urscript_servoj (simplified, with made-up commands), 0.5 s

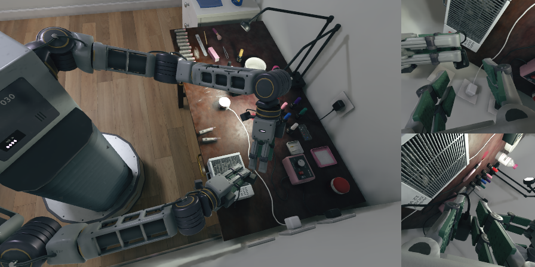R joints 69 -4 -57 51 -94 41 -148, 748 260 904, 32 86 -40, -19 47 86, 23. L joints 71 35 -33 63 74 -91 15, 778 313 970, 37 -46 -81, 9 88 -46, 60. Torso joints 179. Camera 694 18 1549, -19 41 -89, 85 52 7
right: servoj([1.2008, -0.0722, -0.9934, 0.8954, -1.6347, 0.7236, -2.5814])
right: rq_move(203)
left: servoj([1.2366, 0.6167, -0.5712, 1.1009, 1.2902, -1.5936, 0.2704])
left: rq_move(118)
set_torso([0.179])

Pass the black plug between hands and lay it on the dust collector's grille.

right: servoj([1.2059, -0.0825, -0.9899, 0.8780, -1.6267, 0.7283, -2.6289])
right: rq_move(253)
left: servoj([1.2362, 0.6149, -0.5721, 1.0988, 1.2855, -1.5867, 0.2744])
